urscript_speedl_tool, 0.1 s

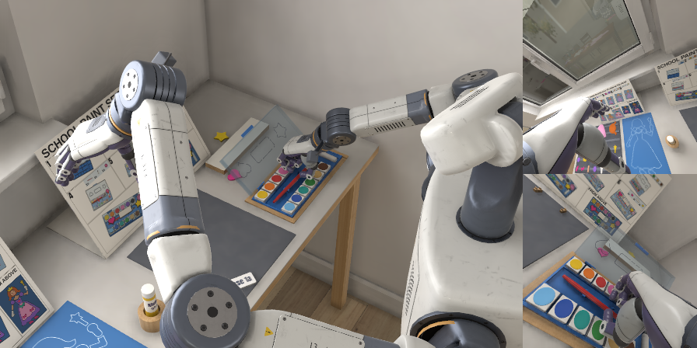R 78 1291 1342, 0 100 0, -85 0 53, 8, tips 17 30 106, 18 64 108, 7 44 74, -10 40 66, -21 39 59. L -252 792 827, 0 100 0, 98 0 -21, 96, tips 15 12 123, 21 -106 124, 4 -106 125, -13 -107 122, -28 -104 102. Base. Camera 1310, -1 69 72, 100 1 0

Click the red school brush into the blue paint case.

speedl(in_tool([-0.012, -0.006, 0.025, 0.00, 0.00, 0.00]), a=5) # right
rq_move(233) # right
set_thumb([0.000, 0.000, 0.000]) # right
set_index([0.000, 0.000, 0.000]) # right
set_middle([0.000, 0.000, 0.000]) # right
set_ring([0.000, 0.000, 0.000]) # right
set_little([0.000, 0.000, 0.000]) # right
speedl(in_tool([0.000, 0.000, 0.000, 0.00, 0.00, 0.00]), a=5) # left
rq_move(0) # left
set_thumb([0.000, 0.000, 0.000]) # left
set_index([0.000, 0.000, 0.000]) # left
set_middle([0.000, 0.000, 0.000]) # left
set_ring([0.000, 0.000, 0.000]) # left
set_little([0.000, 0.000, 0.000]) # left
set_base([0.000, 0.000, 0.00])
